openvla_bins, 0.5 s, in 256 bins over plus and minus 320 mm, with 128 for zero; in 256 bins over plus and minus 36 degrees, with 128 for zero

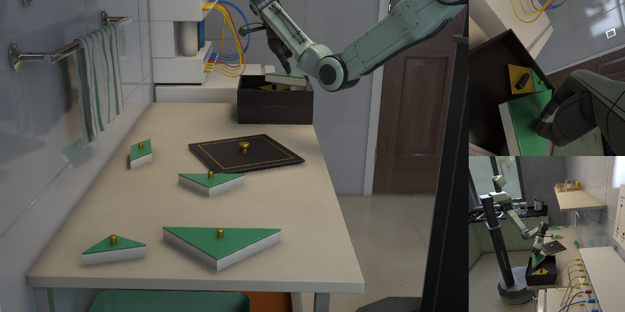R 181 -301 1838, 40 88 26, 14 -34 93, 1, tips 20 40 148, 22 67 151, 8 54 76, -13 51 67. Base. Camera 1332, 0 -94 -34

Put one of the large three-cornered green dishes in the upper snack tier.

140 124 145 127 165 142 0 128 128 128 128 128 128 128 128 128 128 128 128 128 128 128
